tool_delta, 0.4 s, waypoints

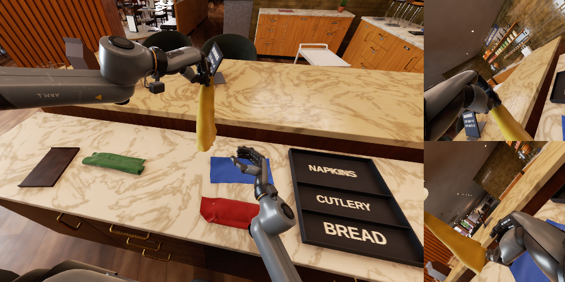R 89 451 372, -79 0 62, 62 0 79, 26, tips 16 25 123, 25 68 125, 6 68 125, -15 68 121. L -18 230 461, 44 82 36, -65 57 -51, 0, tips 12 -48 122, 23 -45 123, 6 -57 127, -12 -44 119. Base. Head 12 46. Camera 644, 0 72 70, 100 0 0

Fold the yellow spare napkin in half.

R500500500500500500501t500500500i500500500m500500500r501499500 L501501499500503504501t508476488i499513493m500515493r500500500 B500500500
